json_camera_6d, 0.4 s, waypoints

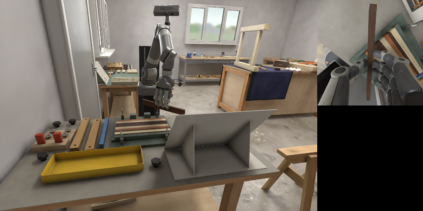R 37 -9 993, -6 94 32, -56 24 -79, 8, tips 0 -16 175, 30 15 178, 0 15 177, -30 15 178. Base. Camera 1353, 3 -93 -37
{"arm": {"position": [0.037, -0.009, 0.993], "rotation": [0.827, 0.226, -0.515, -0.559, 0.237, -0.795], "gripper": 0.008, "thumb": [0.000, -0.016, 0.175], "index": [0.030, 0.015, 0.178], "middle": [0.000, 0.015, 0.177], "ring": [-0.030, 0.015, 0.178]}, "base": [0.000, 0.000, 0.000]}

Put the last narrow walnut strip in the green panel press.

{"arm": {"position": [-0.061, -0.013, 1.013], "rotation": [0.999, 0.033, -0.019, -0.029, 0.314, -0.949], "gripper": 0.000, "thumb": [0.000, 0.006, 0.164], "index": [0.030, 0.001, 0.173], "middle": [0.000, 0.002, 0.172], "ring": [-0.030, 0.001, 0.173]}, "base": [0.000, 0.000, 0.000]}
